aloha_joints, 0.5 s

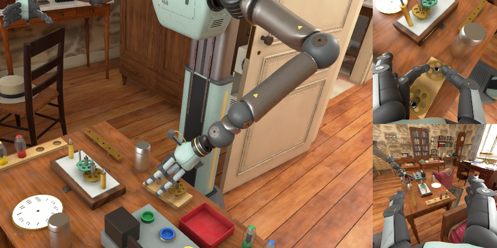R joints 5 59 12 91 -65 46 121, 536 -346 358, 41 91 -7, 91 -40 8, 126, tips 0 -75 145, 23 74 147, 0 74 147, -23 74 147. L joints 37 82 -76 103 -19 14 139, 472 343 72, 41 -56 -72, -82 -57 -2, 22, tips 0 22 145, 23 -87 140, 0 -18 146, -23 -87 140. Torso joints 817. Base. Camera 1090 978 791, -64 -57 -52, -71 70 10
[0.641, 1.430, -1.326, 1.805, -0.323, 0.239, 2.431, 0.18, 0.000, 0.022, 0.145, 0.023, -0.087, 0.140, 0.000, -0.018, 0.146, -0.023, -0.087, 0.140, 0.090, 1.037, 0.206, 1.586, -1.137, 0.812, 2.120, 1.00, 0.000, -0.075, 0.145, 0.023, 0.074, 0.147, 0.000, 0.074, 0.147, -0.023, 0.074, 0.147, 0.817, 0.000, 0.000, 0.000]

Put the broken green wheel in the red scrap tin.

[0.656, 1.453, -1.307, 1.838, -0.349, 0.233, 2.449, 0.21, 0.000, 0.024, 0.145, 0.023, -0.103, 0.130, 0.000, -0.021, 0.147, -0.023, -0.103, 0.130, 0.089, 1.037, 0.208, 1.587, -1.137, 0.812, 2.119, 1.00, 0.000, -0.075, 0.145, 0.023, 0.074, 0.147, 0.000, 0.074, 0.147, -0.023, 0.074, 0.147, 0.817, 0.000, 0.000, 0.000]
